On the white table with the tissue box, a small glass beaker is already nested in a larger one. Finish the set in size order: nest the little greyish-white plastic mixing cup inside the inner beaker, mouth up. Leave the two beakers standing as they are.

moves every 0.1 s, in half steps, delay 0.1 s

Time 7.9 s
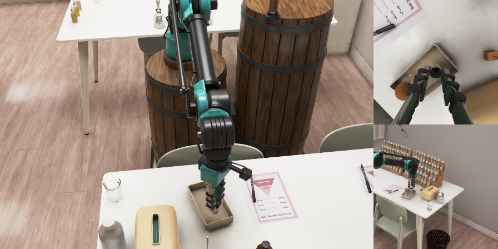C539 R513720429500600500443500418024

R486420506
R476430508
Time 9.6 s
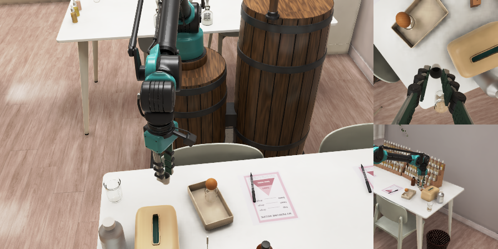C539 R476700439500600500443500418024

R398498530
R399498528
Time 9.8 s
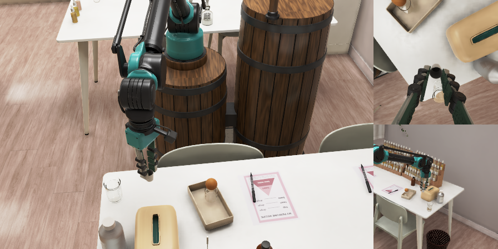C539 R464700442500600500443500418024

R399502528
R406516527
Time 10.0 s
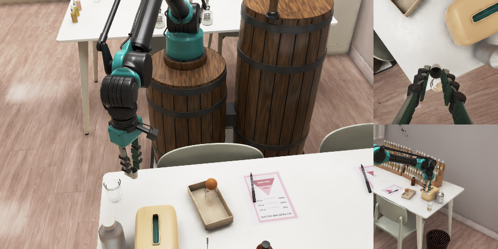C539 R452700445500600500443500418024

R421530523
R453534514
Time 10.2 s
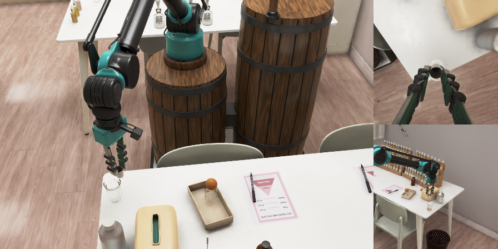C539 R442703448500600500443500418024

R481528506
R499516502
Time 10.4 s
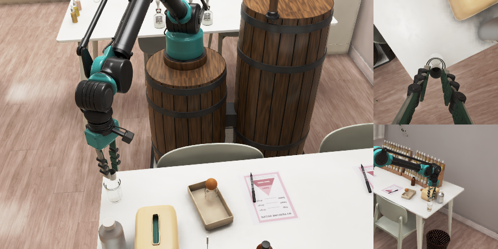C539 R438707449500600500443500418024

hold
hold
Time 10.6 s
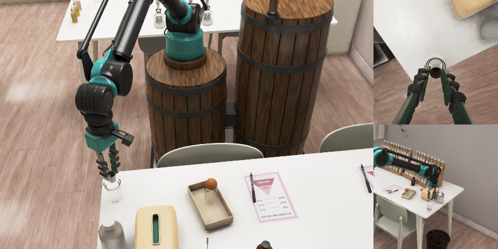C539 R438709449500600500443500418024

hold
R502496501
hold
R504496500
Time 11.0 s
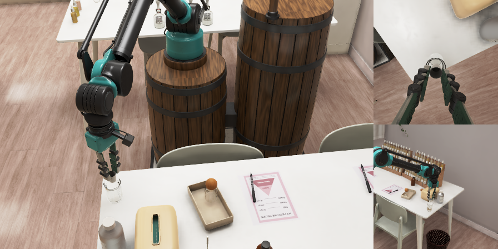C539 R438708449500600500443500418024

hold
R502496501
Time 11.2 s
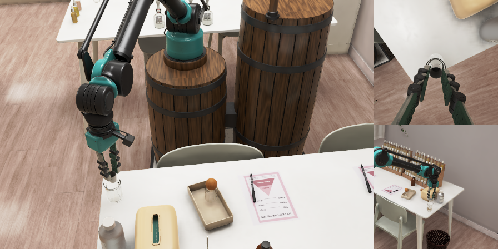C539 R438708449500600500443500418024

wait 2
R498498504
R496502504
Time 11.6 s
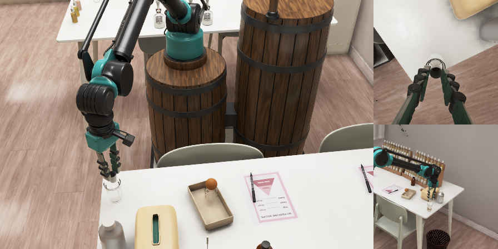C539 R438708449500600500443500418024

R493510505
R493518505
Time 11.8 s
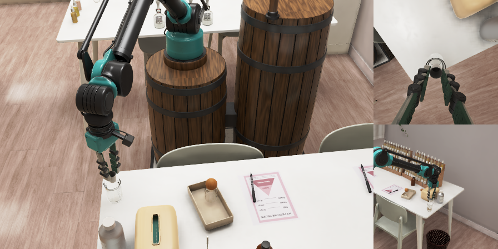C539 R438709449500600500443500418024

R496524504
R498524504
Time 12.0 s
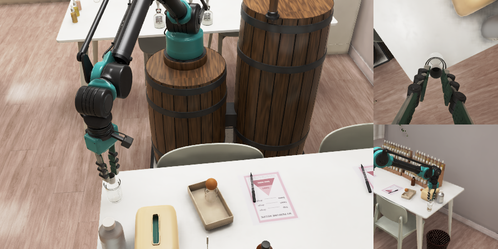C539 R437711449500600500443500418024

R499518502
R501514503
